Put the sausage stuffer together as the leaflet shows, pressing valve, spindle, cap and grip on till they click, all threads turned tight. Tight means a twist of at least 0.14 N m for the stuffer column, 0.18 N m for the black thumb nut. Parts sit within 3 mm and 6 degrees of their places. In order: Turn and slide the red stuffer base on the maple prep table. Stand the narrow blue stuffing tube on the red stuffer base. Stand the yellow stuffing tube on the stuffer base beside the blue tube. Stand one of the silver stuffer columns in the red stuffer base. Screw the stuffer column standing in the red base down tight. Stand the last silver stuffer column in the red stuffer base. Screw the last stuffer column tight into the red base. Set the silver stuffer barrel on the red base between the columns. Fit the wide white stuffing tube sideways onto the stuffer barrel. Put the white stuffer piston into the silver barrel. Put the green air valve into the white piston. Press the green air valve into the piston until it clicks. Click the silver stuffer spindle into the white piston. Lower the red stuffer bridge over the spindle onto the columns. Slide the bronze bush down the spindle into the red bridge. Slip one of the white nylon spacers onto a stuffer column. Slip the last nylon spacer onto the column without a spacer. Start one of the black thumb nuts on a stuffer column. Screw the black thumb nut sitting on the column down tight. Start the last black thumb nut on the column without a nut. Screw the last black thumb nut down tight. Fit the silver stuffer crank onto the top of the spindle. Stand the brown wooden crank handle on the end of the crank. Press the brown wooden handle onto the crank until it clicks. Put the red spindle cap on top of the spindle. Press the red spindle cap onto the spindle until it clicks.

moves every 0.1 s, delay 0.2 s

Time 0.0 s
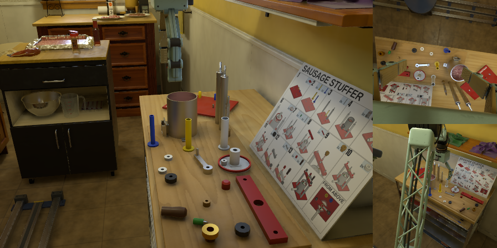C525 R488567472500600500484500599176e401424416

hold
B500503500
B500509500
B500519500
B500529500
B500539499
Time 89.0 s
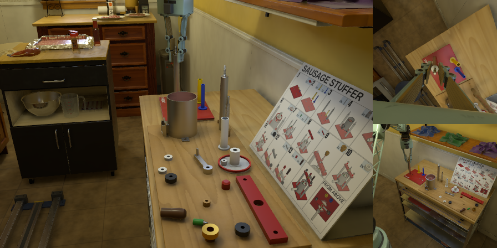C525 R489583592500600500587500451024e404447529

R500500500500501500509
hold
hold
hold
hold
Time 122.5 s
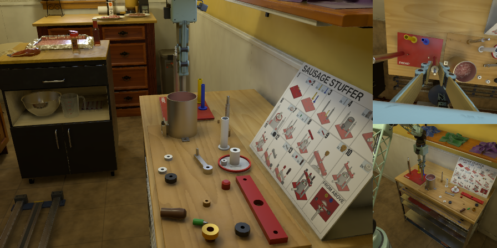C525 R496583543500600500504500400024e405434502

R500500500500541500500
R500500501500542500500
R500500501500542500500
R500500501500542500500
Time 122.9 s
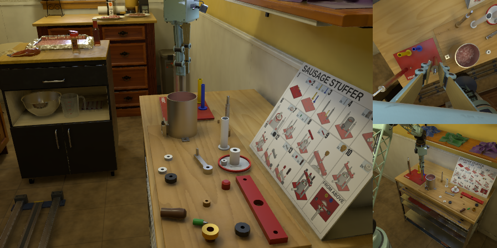C525 R496583543500600500448500414024e405434502

R500500501500542500500
R500500501500542500500
R500500501500542500500
R501500501500542500500
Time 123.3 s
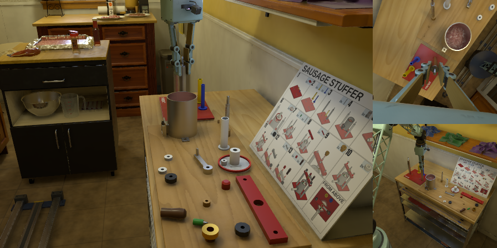C525 R496583543500600500408500461024e405434502

R501500501500542500500
R501500501500541500500
R501500502501542500500
R501500502501542500500
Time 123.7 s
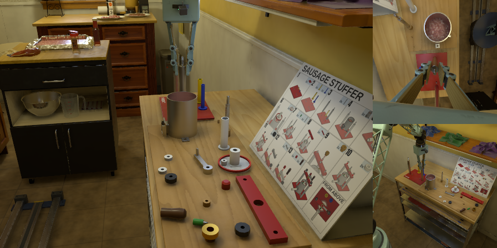C525 R495583543500600499403500522024e405434502

R501500501501542500500
R502500501500542500500
R502500501500542500500
R502500501501542499500
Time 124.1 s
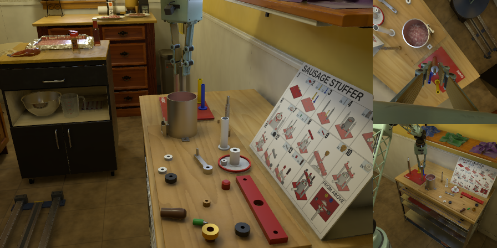C525 R495583543500600500434500575024e405435503

R502500501501542499500
R502500501500542499500
R502500501500542500500
R502500500500542499500
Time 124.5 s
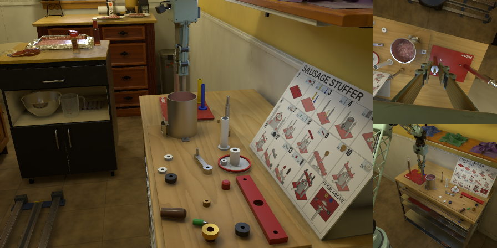C525 R495583543500600500499500600024e405435503

R502500500500541499500
R502500500500542499500
R502500500500542500500
R502500500500542500500
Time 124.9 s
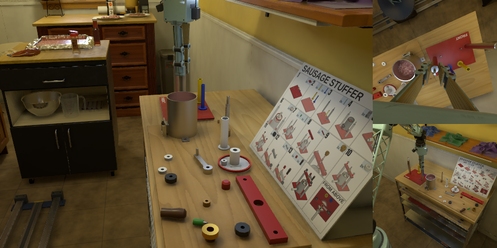C525 R495583543500600500551500586024e405435503

R502500500500542499500
R501500499500542499500
R501500499500542499500
R501500499500542500500
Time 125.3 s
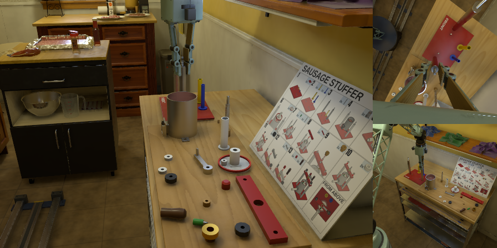C525 R495583544500600500592500540024e405435502

R501500499500542500500
R501500499500542500500
R501500499500541500500
R500500499500541500500
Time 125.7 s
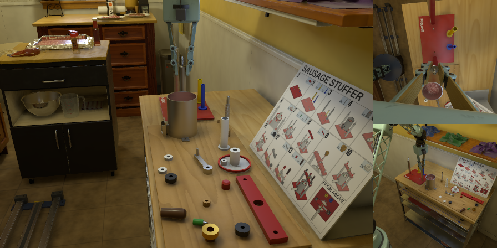C525 R496583543500600500598500478024e406435502

R500500499500537500500
R500500499500530500510
R500500499500517500509
hold
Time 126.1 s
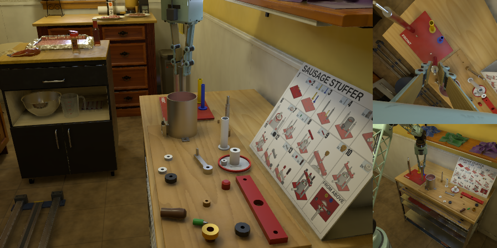C525 R496583543500600500567500426026e405435502

hold
hold
hold
hold
